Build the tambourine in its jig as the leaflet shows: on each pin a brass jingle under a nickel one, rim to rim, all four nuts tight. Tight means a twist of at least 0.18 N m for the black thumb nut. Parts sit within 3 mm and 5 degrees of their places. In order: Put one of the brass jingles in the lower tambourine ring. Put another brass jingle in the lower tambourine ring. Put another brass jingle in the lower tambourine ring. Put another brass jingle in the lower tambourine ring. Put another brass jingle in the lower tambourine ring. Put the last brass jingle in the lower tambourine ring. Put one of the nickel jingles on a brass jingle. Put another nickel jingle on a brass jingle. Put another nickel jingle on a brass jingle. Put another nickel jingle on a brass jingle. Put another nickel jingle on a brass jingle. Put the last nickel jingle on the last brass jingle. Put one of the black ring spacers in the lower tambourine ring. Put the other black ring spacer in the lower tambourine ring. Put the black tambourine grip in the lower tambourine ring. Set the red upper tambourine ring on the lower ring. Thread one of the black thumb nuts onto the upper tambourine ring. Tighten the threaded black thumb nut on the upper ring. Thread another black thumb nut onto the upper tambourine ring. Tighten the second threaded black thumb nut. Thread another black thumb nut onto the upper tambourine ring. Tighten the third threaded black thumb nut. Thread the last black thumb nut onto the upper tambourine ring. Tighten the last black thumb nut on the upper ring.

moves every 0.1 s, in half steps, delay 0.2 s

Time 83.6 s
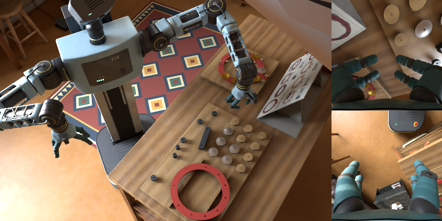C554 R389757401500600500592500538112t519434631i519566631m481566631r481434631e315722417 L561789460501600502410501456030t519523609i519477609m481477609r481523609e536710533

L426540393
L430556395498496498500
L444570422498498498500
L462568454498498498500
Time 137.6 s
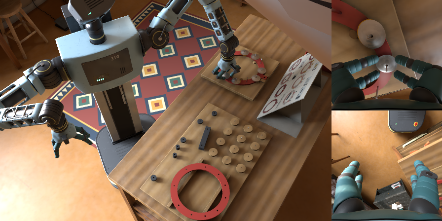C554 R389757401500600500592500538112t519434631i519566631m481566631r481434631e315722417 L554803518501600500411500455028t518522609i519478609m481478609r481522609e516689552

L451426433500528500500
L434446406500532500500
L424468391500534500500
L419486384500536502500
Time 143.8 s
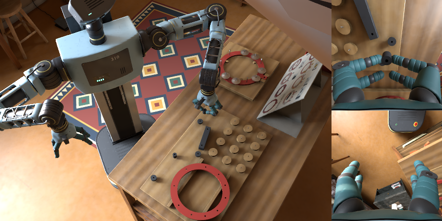C554 R389757401500600500592500538112t519434631i519566631m481566631r481434631e315722417 L527789459500600499421501562013t519514609i519485609m481487608r481512608e536717536

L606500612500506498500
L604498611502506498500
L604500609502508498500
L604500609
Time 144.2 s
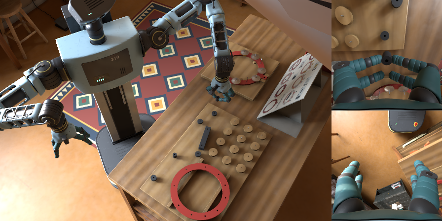C554 R389757401500600500592500538112t519434631i519566631m481566631r481434631e315722417 L543789475500600499423501564012t519514609i519486609m481488607r481512607e527701547

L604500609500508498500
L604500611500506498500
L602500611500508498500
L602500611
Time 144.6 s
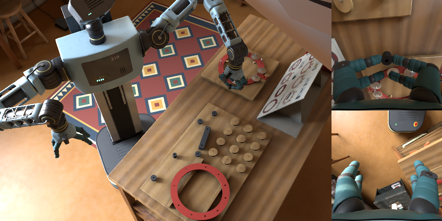C554 R389757401500600500592500538112t519434631i519566631m481566631r481434631e315722417 L560789492500600499426501567012t519514609i519486609m481488607r481512607e521697551

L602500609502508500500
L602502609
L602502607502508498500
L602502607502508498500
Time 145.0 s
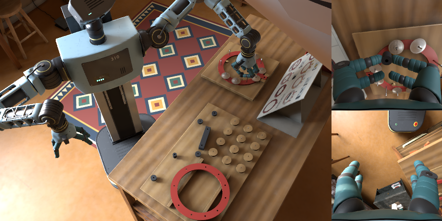C554 R389757401500600500592500538112t519434631i519566631m481566631r481434631e315722417 L576789509500600498428501569012t518514609i519486609m481488607r481512607e520699553

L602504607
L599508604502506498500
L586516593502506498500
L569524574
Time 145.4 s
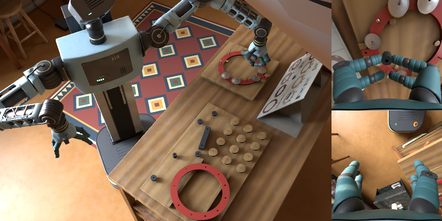C554 R389757401500600500592500538112t519434631i519566631m481566631r481434631e315722417 L593789526499600499431500572012t519514609i519486609m481488607r481512607e525705552

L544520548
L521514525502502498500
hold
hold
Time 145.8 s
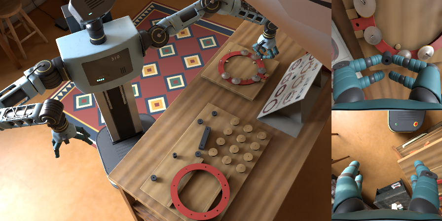C554 R389757401500600500592500538112t519434631i519566631m481566631r481434631e315722417 L605792539499600499432500574012t519514609i519486609m481488607r481512607e531714546

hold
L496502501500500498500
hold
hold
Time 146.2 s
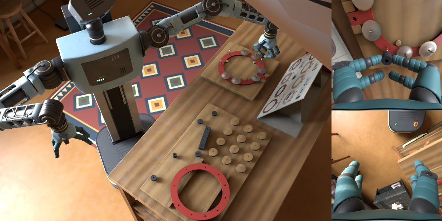C554 R389757401500600500592500538112t519434631i519566631m481566631r481434631e315722417 L606792540500600499433500574012t519514609i519486609m481488607r481512607e532716545

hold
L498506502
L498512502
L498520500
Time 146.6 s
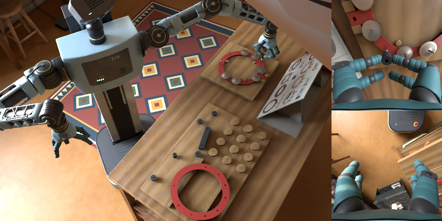C554 R389757401500600500592500538112t519434631i519566631m481566631r481434631e315722417 L606792540500600499433501574012t519514609i519486609m481488607r481512607e531715545

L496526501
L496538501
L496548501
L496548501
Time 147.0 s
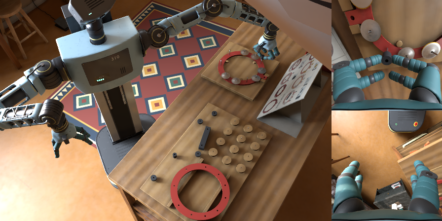C554 R389757401500600500592500538112t519434631i519566631m481566631r481434631e315722417 L606795540500600499433501574012t519514609i519486609m481488607r481512607e532716544

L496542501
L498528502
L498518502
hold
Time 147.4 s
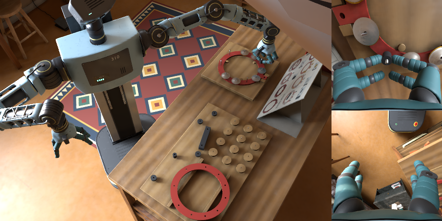C554 R389757401500600500592500538112t519434631i519566631m481566631r481434631e315722417 L606802540500600499433500574012t519514609i519486609m481488607r481512607e533719542

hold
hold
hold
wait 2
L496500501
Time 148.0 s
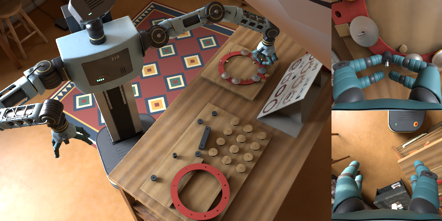C554 R389757401500600500592500538112t519434631i519566631m481566631r481434631e315722417 L606804540500600499433501574012t519514609i519486609m481488607r481512607e534721542

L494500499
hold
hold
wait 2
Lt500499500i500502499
